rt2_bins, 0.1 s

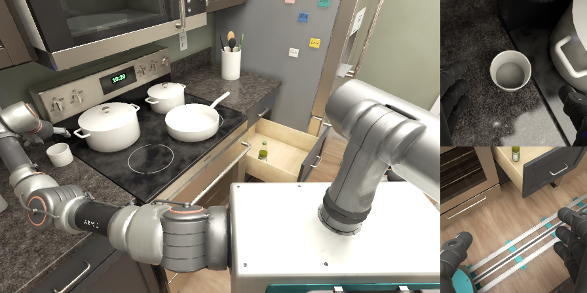R 458 -380 983, 64 29 -71, 42 -91 0, 99, tips 0 -59 145, 23 58 147, 0 57 146, -23 57 147. L 588 852 1074, 57 25 -78, 41 -91 0, 107, tips 0 64 145, 23 -62 146, 0 -62 146, -23 -62 146. Base. Camera -203 200 1657, 78 -1 -62, -1 -100 0

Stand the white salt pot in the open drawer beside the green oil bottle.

0 128 128 128 128 128 128 54 128 128 128 128 128 128 128 128 128 128 128 128 131 130 121 128 128 128 54 128 125 128 128 129 128 128 129 128 128 129 128 128 128 128
